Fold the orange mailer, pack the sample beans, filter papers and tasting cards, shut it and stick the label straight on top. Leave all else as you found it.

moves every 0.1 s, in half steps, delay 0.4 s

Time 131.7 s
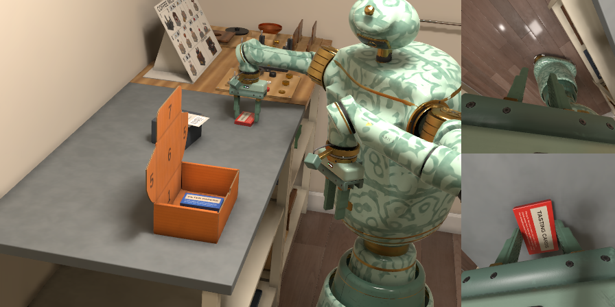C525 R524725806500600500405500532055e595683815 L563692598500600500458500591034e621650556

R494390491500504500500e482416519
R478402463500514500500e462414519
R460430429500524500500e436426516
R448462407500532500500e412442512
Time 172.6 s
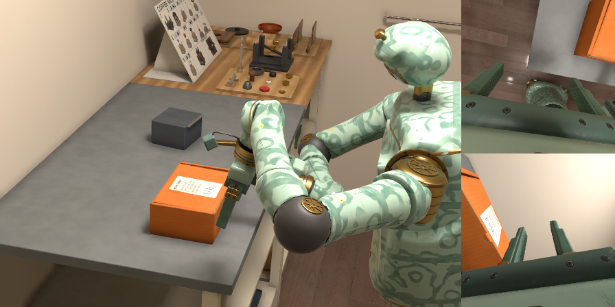C525 R515685644408469522530405493040e567704704 L506687586475597507524500597110e534650513

done
